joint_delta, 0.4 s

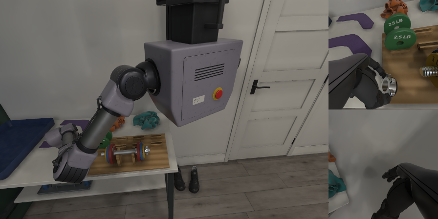R joints 23 17 135 17 -106 6, 498 -312 1231, 22 -6 -97, 97 11 21, 96, tips 15 -12 123, 26 105 124, 5 106 125, -16 106 122, -40 102 103. L joints -6 43 93 57 -72 3, 373 459 895, -39 -25 -89, -92 7 38, 20, tips 12 -22 124, 22 -69 125, 5 -45 63, -12 -43 56, -28 -40 51. Torso joints 594. Base. Camera -424 364 1590, 75 -43 -51, -51 -86 -2

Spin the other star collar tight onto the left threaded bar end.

R500500500501500501500t500500500i500500500r500500500 L601468369612375473485t508464487i497534484m500500500r500500500l500500500 B500500500
